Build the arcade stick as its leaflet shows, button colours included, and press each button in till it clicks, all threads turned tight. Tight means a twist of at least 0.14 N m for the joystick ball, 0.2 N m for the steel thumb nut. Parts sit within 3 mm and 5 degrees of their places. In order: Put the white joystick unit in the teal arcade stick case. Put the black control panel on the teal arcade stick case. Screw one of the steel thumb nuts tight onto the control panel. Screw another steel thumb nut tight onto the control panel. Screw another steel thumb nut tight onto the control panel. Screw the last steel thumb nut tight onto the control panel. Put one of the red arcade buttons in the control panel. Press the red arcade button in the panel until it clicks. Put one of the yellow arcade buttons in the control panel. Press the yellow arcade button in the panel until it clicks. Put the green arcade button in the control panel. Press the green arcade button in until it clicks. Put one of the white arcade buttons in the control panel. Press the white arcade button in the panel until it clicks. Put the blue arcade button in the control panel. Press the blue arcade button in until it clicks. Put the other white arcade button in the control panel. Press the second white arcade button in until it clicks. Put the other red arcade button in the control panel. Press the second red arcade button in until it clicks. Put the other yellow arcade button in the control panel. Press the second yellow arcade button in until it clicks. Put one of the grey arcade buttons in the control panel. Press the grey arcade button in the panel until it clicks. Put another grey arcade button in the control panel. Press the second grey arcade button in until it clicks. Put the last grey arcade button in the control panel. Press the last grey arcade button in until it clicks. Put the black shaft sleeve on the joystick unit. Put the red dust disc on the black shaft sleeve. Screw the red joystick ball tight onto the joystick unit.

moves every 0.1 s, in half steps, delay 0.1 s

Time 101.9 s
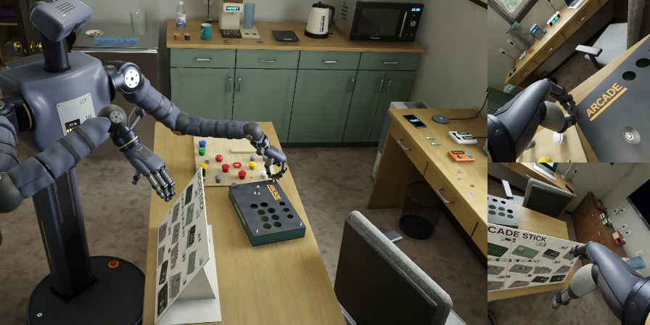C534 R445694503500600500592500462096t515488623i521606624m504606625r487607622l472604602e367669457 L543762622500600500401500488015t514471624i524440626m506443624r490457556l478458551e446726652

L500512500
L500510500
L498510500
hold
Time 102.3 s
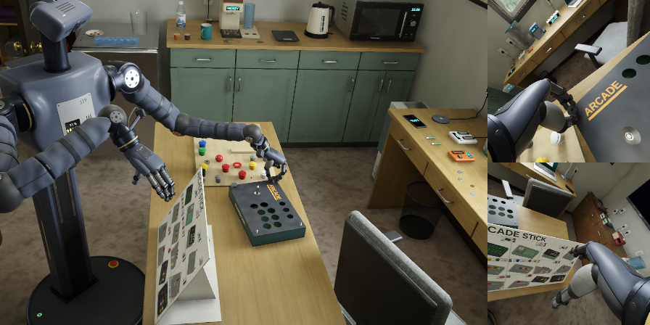C534 R445694503500600500592500462096t515488623i521606624m504606625r487607622l472604602e367669457 L543764622500600500401500488015t515472624i524440626m506443625r490457556l478458551e445726651

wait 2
Lt501491498i499506498m500503499
L500500500t501500500i500500501m500501500
L500498500t500502500i500498500m500498500
Lt500503500i500497500m500497500
L508498498t500503500i500496499m500496500
L514498499t500507500i500491500m500489500r500501502l500501501
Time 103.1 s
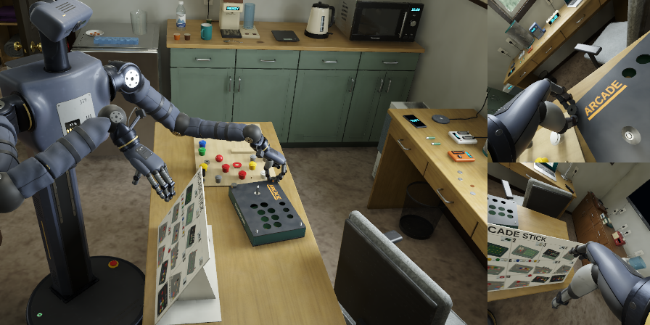C534 R445694503500600500592500462096t515488623i521606624m504606625r487607622l472604602e367669457 L543764622500600500401500488021t515474624i524437626m506440625r490457556l478458551e445727651

L518500499t500510500i500489500m500486500r500503503l501503503
L520500501t501508500r500502506l500501504
L515500509r500501504l500501503
L509500513r500500503l501501506
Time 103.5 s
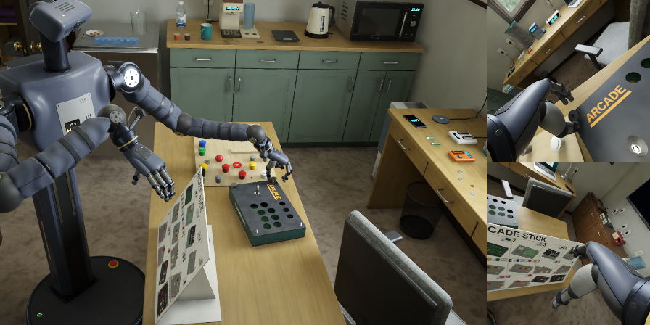C534 R444694503500600500592500462096t515488623i521606624m504606625r487607622l472604602e367669457 L547764622500600500401500489046t514488624i524426626m507426625r490460560l478460554e448725649

L509502515t502497499r500500502
L515500513t501495499r500500502
L520498507500500500500t500493499r500500502
L522500501t500490500r500500502
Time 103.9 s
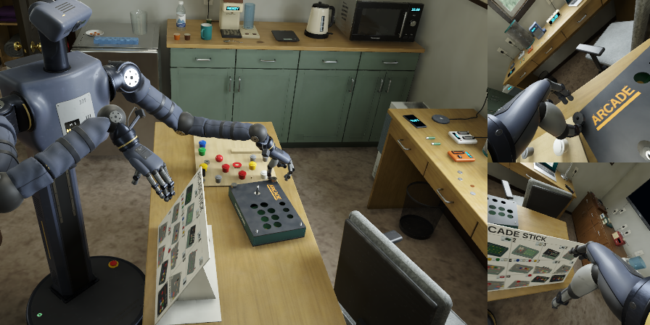C534 R444694503500600500592500462096t515488623i521606624m504606625r487607622l472604602e367669457 L549765625500600500401500488052t515493624i524426626m507426625r490460563l479461559e449724649

L522498495t501487500r500500502
L521498487t504485500r500500502
L513498481t507486500
L505500476t509489500
